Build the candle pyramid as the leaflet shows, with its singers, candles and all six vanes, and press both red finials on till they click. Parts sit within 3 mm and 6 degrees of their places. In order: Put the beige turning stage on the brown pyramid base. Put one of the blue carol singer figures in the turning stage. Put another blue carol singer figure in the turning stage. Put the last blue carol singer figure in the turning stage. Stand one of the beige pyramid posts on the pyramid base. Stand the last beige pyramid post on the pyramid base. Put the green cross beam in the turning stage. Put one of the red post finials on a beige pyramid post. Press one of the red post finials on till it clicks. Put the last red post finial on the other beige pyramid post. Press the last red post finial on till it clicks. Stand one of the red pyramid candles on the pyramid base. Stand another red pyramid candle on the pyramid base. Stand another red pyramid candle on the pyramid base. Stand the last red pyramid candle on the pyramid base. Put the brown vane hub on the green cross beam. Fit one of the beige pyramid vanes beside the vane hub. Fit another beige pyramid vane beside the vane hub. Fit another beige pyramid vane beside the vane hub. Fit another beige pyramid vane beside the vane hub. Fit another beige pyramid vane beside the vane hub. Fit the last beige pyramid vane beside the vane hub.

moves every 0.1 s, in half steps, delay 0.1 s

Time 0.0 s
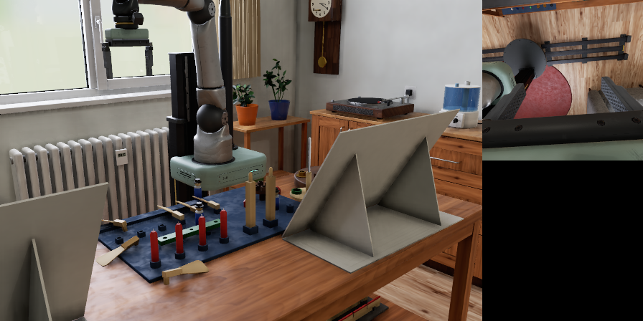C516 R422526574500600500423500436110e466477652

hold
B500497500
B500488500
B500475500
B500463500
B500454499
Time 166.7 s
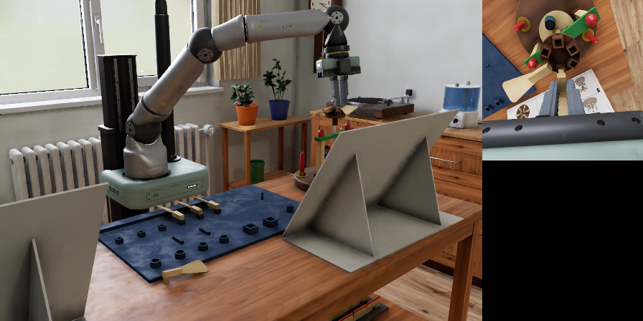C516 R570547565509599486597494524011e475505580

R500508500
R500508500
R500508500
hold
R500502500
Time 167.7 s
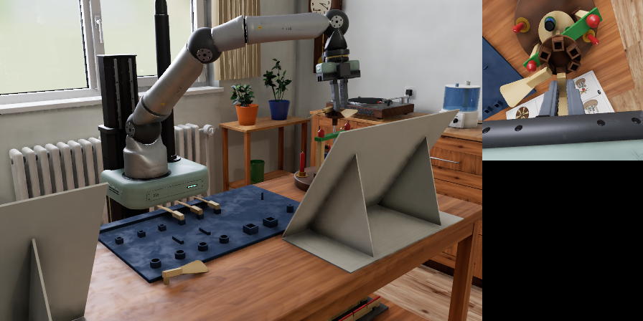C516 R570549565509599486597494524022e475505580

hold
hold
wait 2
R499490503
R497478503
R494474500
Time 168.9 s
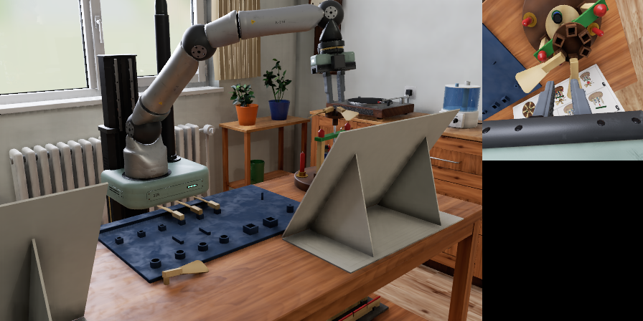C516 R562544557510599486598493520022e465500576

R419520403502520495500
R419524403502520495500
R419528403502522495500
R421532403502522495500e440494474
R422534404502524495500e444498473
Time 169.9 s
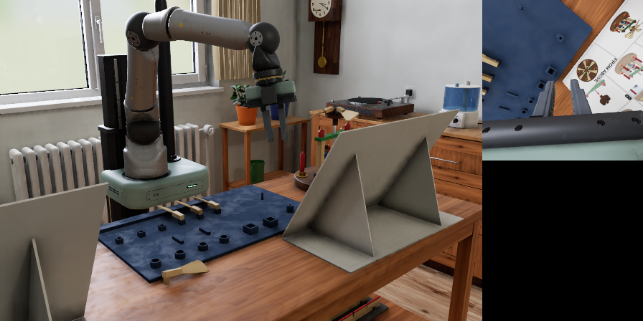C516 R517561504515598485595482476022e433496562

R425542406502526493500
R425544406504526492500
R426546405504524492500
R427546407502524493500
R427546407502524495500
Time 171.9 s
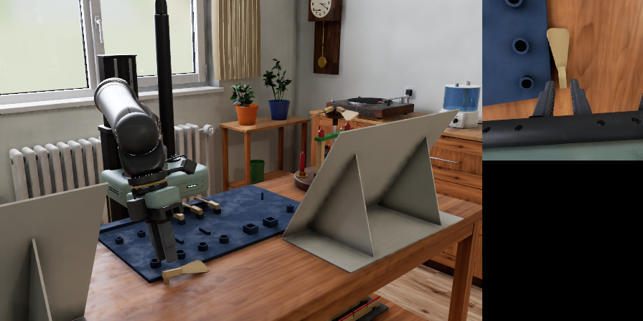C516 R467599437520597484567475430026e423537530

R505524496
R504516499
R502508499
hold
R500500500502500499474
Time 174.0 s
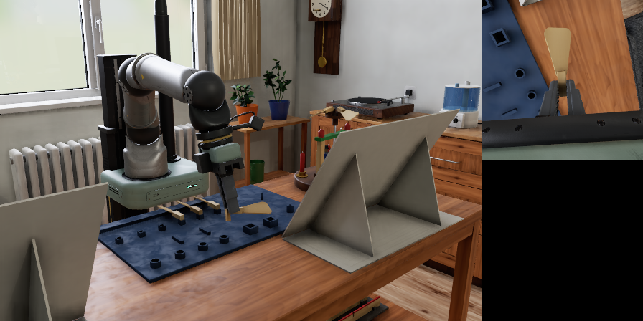C516 R503577463521597491529485405011e437520541

R576450596516538497500
R574452597516538497500
R573454599516538497500
R572454604514536497500
R570456603512534498500
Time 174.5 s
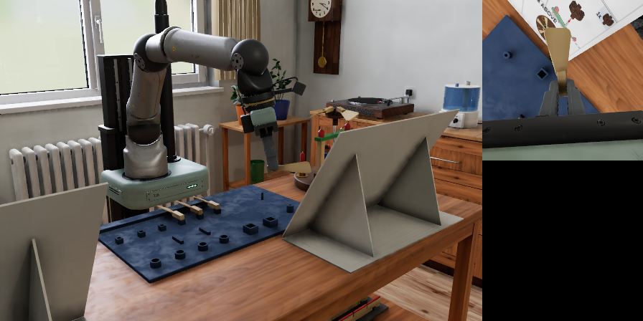C516 R521565488521598496496496400011e445506554

R570458603512532498500
R570460603512528498500
R569460605508520499500
R567460606504512501500e524480538
R567462606e523484536
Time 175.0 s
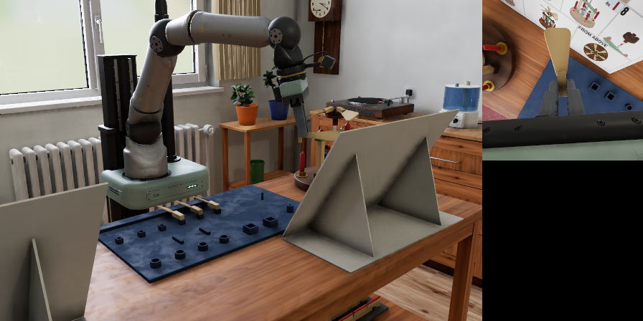C516 R541553518522598499473505404011e452499567

R566464604e529488541
R567464608502500499500
R566466608
R565468607
R566470608
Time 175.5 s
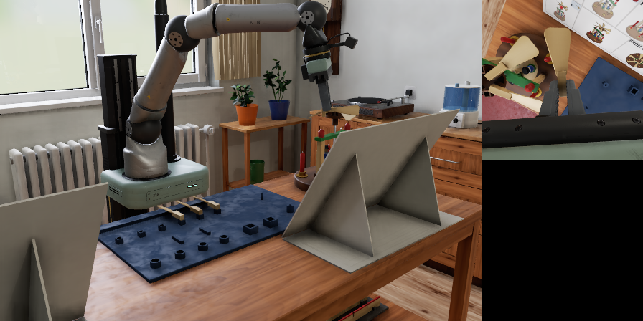C516 R560543547522598499473505404011e462497578

R564476605
R562482599
R548494576
R532506550
R517520524
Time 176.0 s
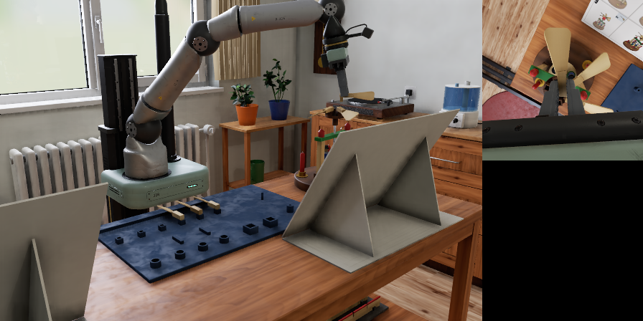C516 R574540571522598499473505404011e474500587

R507528508
R500518500
R500506500
R500502500
hold
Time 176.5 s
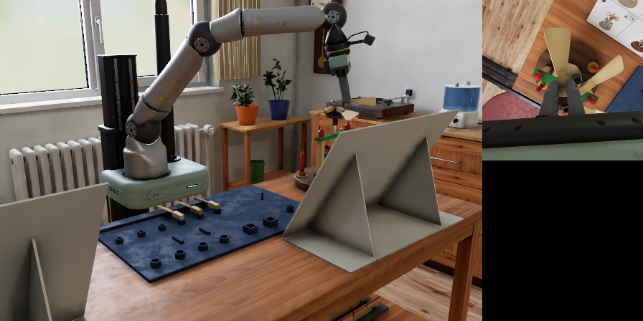C516 R575544572522598499473505404011e474500587

hold
R499504498503500497500
R499506498505500496500
R499506498506500498500
R500508500
R500508500500500500500
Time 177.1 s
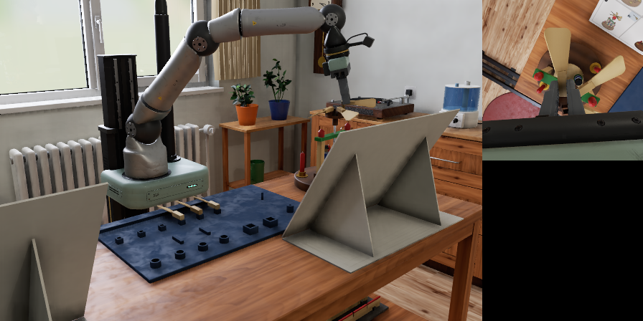C516 R575546571523597503473509404011e473500586

R501506502
R501506502
R500508500
R500508500
R500508500
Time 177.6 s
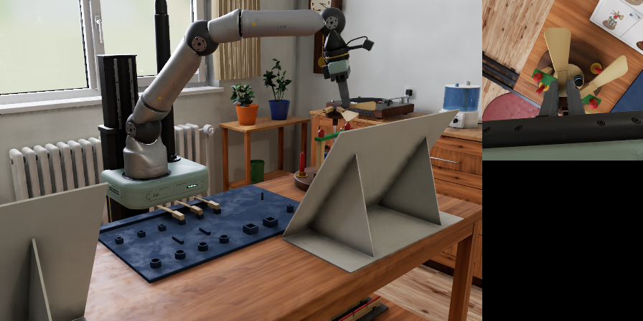C516 R575548571524597502473509404011e472500586

R500508500
R500506500
hold
R500502500
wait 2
R500502500500500500510
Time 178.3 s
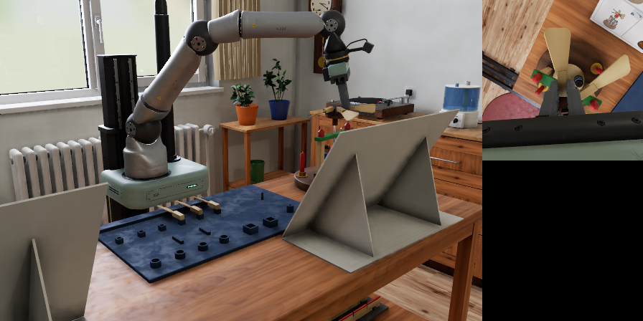C516 R575549571524597502473509404011e472500586

R500502500500500500508
hold
hold
hold
hold
R498486501
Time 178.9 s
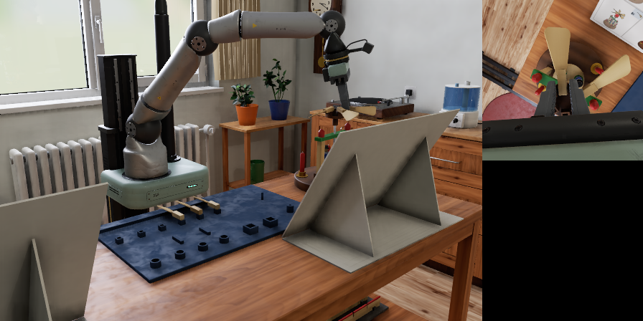C516 R575549571524597502473509404019e472500586

R491472499
R478472493500502500500
R462478483501504502500
R435486466503508503500
R411498453503510503500e425460490
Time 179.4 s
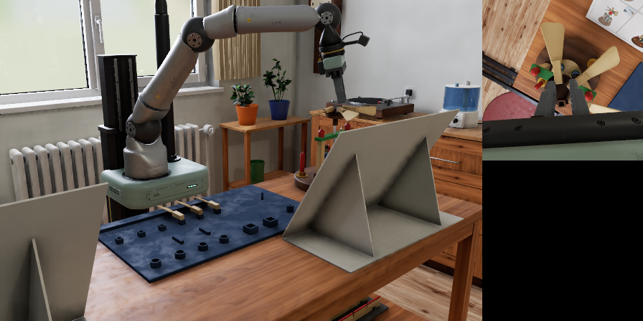C516 R568544569523597502471509405019e465495586

R397508443504514505500e418460495
R394520440505516507503e423464504
R394530440503518508500e433470509
R396536439503520508500
R400542438503520508500
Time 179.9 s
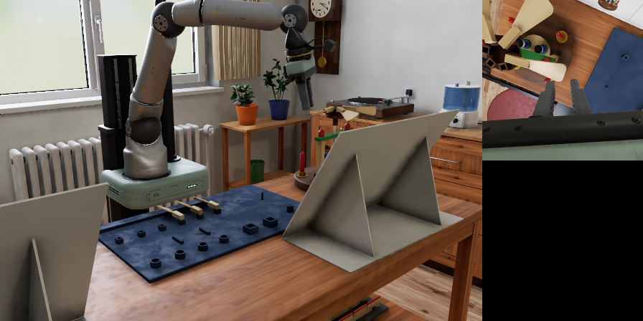C516 R540549553519598502456510411022e444485587

R402548437505520507503
R405552440505520509500
R405558440503520509500
R407562441501520508500
R410566443501520508500
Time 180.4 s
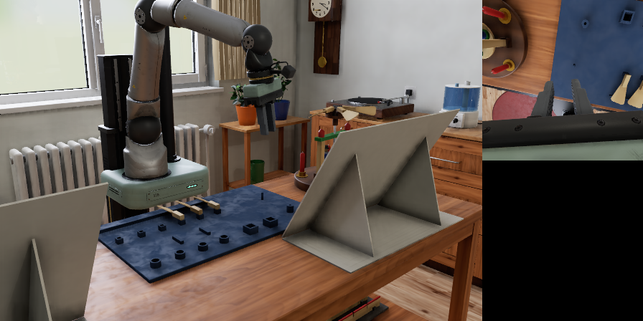C516 R510565534511599502437509423025e435483587

R414570443503518508500
R418574446502516506500
R420576447500516506500
R426574452500514506500
R443564463501510504500
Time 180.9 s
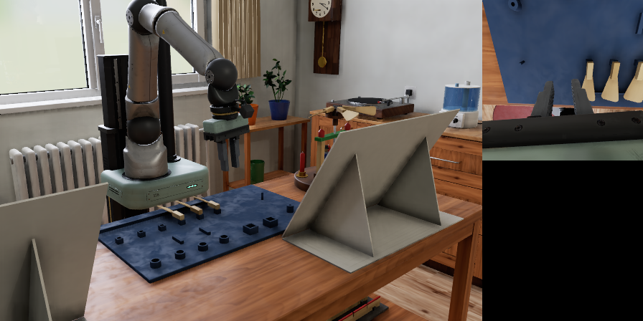C516 R489584521506600503426506433025e432485579

R462548475501506502500
R483536487
R497528497498502501500
R500516500
hold
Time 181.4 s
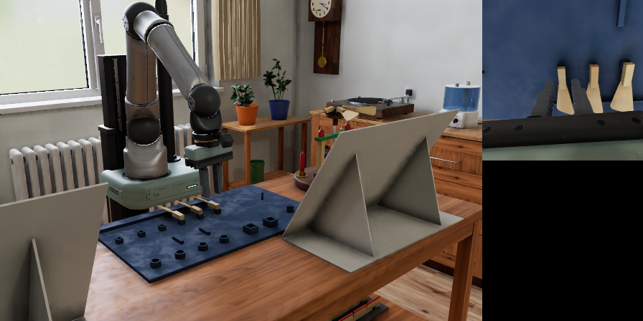C516 R482595516505600503423506436025e432488575

hold
hold
R503510501
R503522501
R503526501
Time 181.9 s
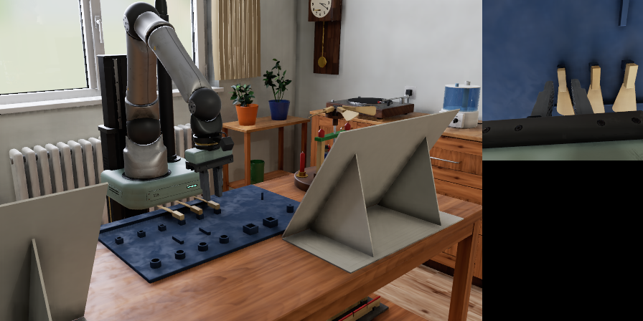C516 R482598516505600502423505436025e433488574

R503522501e500506487
R501514502498500501500e497504491
R500506500e499502496
R500502500
hold
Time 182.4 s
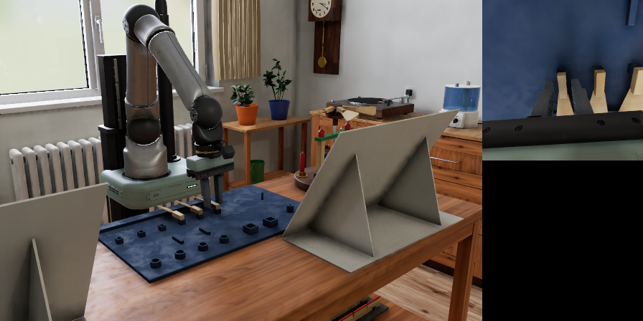C516 R482601516505600502423505436025e433489572

R500500500500500500475
hold
hold
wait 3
R500490500
R500480500
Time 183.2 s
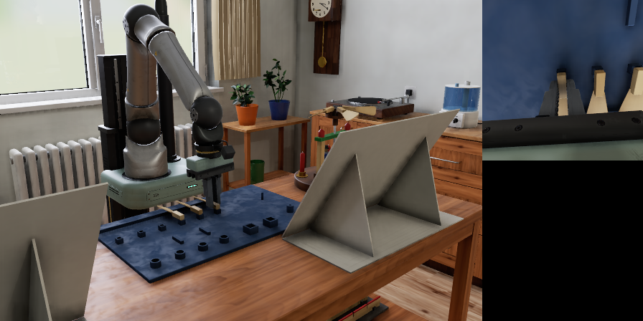C516 R482601516504600502423504436011e433489572

R503472503
R508470506
R524464519500496500500
R542456534500492500500
R560442549501488502500
